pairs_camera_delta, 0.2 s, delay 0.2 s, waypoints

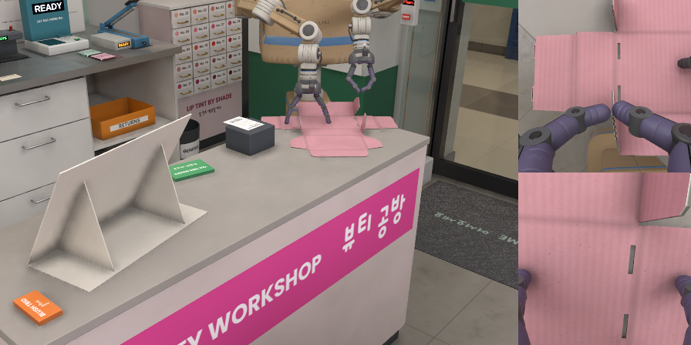R 173 -187 2243, 0 97 24, -100 1 -5, 126, tips 0 -76 146, 0 74 146. L 373 -297 2273, 2 100 -2, -100 1 -6, 1, tips 0 15 141, 0 -3 138. Base. Camera 775, 0 -91 -41

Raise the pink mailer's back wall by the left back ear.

R: position x=-2 y=+4 z=+6 rotation rx=+0.4 ry=-1.4 rz=+1.6 grip=-8 thumb thumb_x=+0 thumb_y=+6 thumb_z=+2 index index_x=+0 index_y=+0 index_z=+0 | L: position x=-1 y=+33 z=-71 rotation rx=-1.2 ry=+0.1 rz=-0.2 grip=+36 thumb thumb_x=+0 thumb_y=+12 thumb_z=+5 index index_x=+0 index_y=-24 index_z=+9 | base forward=+0 left=+1 turn_left=-0.1
